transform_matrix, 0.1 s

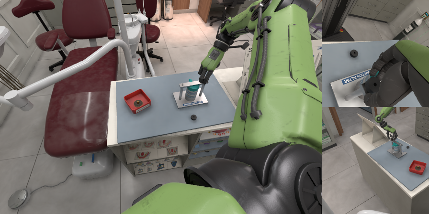R 438 -489 153, 8 3 -100, -32 95 0, 34, tips 15 22 124, 24 70 126, 7 71 126, -10 40 66. Base. Camera 113 -38 624, 50 -30 -81, -52 -86 0
matrix: -0.945 -0.317 0.077 0.438 -0.316 0.948 0.025 -0.489 -0.081 -0.001 -0.997 0.153; gripper: 0.034; thumb: 0.015 0.022 0.124; index: 0.024 0.070 0.126; middle: 0.007 0.071 0.126; ring: -0.010 0.040 0.066
base: 0.000 0.000 0.000

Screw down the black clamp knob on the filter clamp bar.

matrix: -0.948 -0.309 0.073 0.439 -0.309 0.951 0.017 -0.489 -0.075 -0.006 -0.997 0.154; gripper: 0.024; thumb: 0.015 0.026 0.124; index: 0.024 0.065 0.126; middle: 0.007 0.065 0.126; ring: -0.010 0.040 0.065
